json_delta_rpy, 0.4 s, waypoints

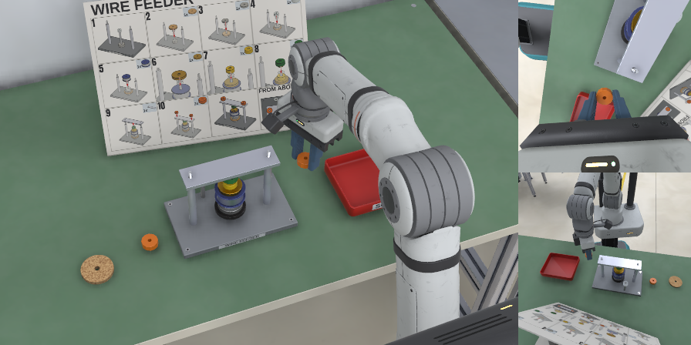R 541 -153 989, 0 0 -100, 98 18 0, 28. Camera -191 506 2099, 52 -39 -76, -59 -81 2

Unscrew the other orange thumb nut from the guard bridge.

{"arm": {"position": {"x": -13.6, "y": -20.5, "z": -96.3}, "rotation": {"roll": -0.4, "pitch": 0.1, "yaw": -43.4}, "grip": 0.16}}
